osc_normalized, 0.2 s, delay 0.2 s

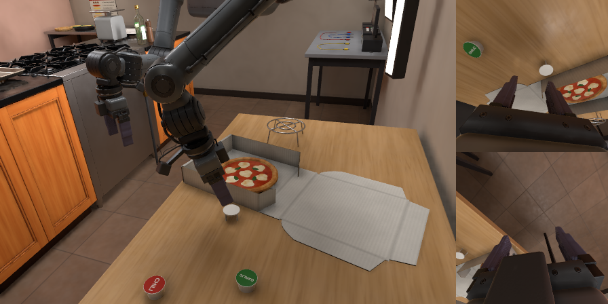R 463 19 164, 0 0 -100, 0 -100 0, 94. L 394 408 130, -31 12 -94, -44 -90 3, 58. Base. Camera 767 894 563, -55 -68 -48, -76 65 -5

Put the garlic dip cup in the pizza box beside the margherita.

[0.000, 0.000, 0.000, 0.000, 0.000, 0.000, -1.00, 0.129, 0.295, -0.049, -0.083, -0.118, -0.249, -0.23, 0.000, 0.000, 0.000]
